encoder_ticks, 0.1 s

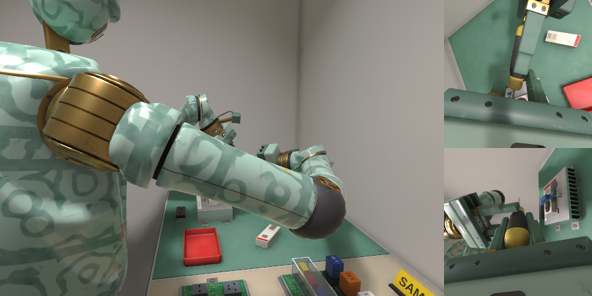R joints 67 33 -60 75 -65 83 -42, 523 -49 180, -24 95 -18, 44 -6 -90, 29. L joints 70 10 -59 109 82 -123 -138, 515 -29 181, 48 -26 -84, -86 -31 -40, 30. Torso joints 282. Base. Camera -23 -586 388, 64 74 -19, 75 -66 -3
2810,2423,1361,2904,1312,2997,1568,29,2849,2165,1379,3283,2985,645,473,30,282,0,0,2048

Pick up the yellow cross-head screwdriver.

2810,2424,1361,2907,1312,2997,1570,0,2849,2166,1379,3283,2985,645,474,0,282,0,0,2048
